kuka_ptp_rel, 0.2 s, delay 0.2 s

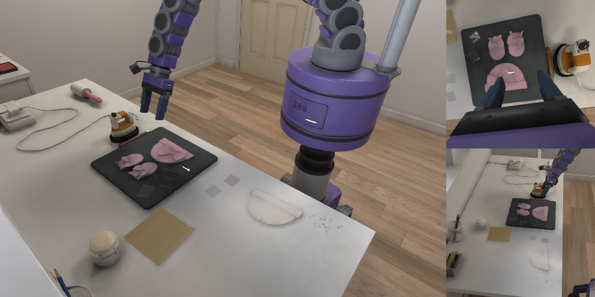R joints 42 19 0 22 46 9 90, 548 -340 144, 40 6 -91, 15 -99 0, 68. Torso joints 129. Base. Camera 943 438 625, -54 -59 -60, -74 67 1

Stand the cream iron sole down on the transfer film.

PTP_REL {A1 3.81, A2 1.52, A3 -0.30, A4 -2.73, A5 -3.67, A6 2.07, A7 2.09}
